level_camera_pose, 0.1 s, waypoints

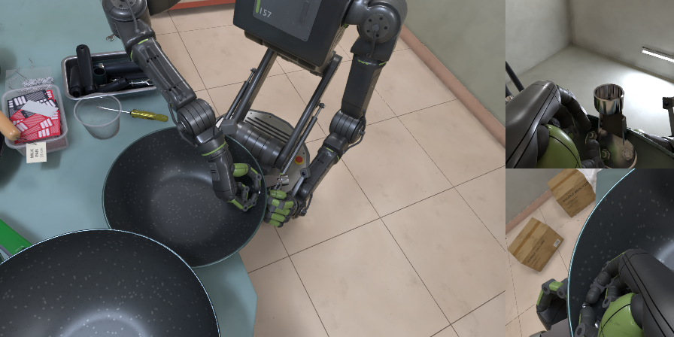R 121 668 361, 86 51 2, -21 38 -90, 0, tips 18 34 107, 19 55 108, 7 44 67, -10 41 60, -22 41 54. L 121 668 360, -87 -49 -1, -35 62 70, 5, tips 18 -33 107, 18 -61 108, 6 -44 74, -10 -40 66, -21 -39 60. Camera 750, 13 83 54, 99 -16 0
R530667340586551502479538410000t500500500i500500500m500500500r500500500l500500500 L530667340413451499465562570005t500500500i500500500m500500500r500500500l500500500

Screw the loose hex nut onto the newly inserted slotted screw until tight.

R530667340586551503480539410005t500496500i500504500 L530667340413451499470551581006t500500499i500499500m500500499l499500500
